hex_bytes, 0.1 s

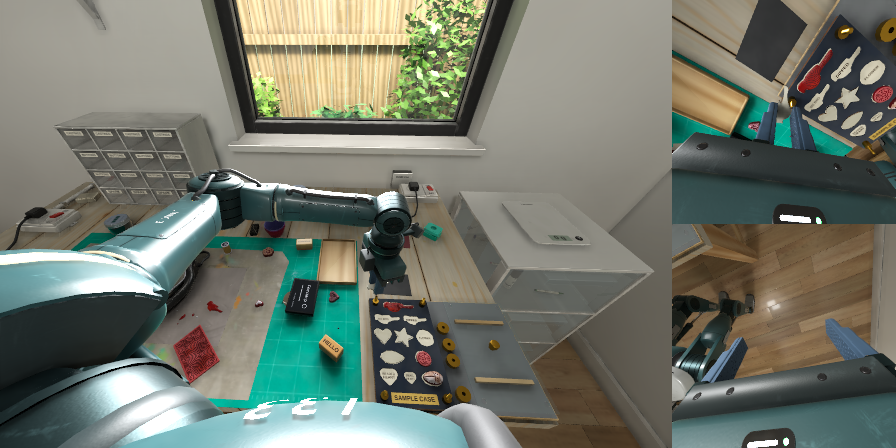R 518 335 -87, -1 100 -2, 99 1 -17, 110. L 94 468 340, -2 100 1, 28 1 -96, 19. Base. Head 28 40. Camera 548, 0 64 77, 100 0 0

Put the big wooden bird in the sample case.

8008008008008008000008288C88177FF803961E0E800800800800800
